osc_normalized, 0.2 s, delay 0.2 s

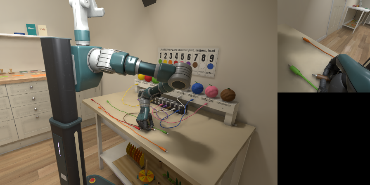R 183 -351 -4, -1 -45 -89, -100 1 0, 0, tips 18 35 106, 19 56 107, 6 44 69, -10 40 61, -21 39 55. Base. Camera -493 -642 442, 84 47 -29, 49 -87 2

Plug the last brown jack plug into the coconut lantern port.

[0.002, -0.002, 0.062, 0.000, 0.000, 0.000, 1.00, 0.007, 0.003, 0.002, 0.006, -0.002, -0.003, 0.000, 0.000, -0.006, 0.000, 0.005, -0.011, -0.003, 0.007, -0.008, 0.000, 0.000, 0.000]
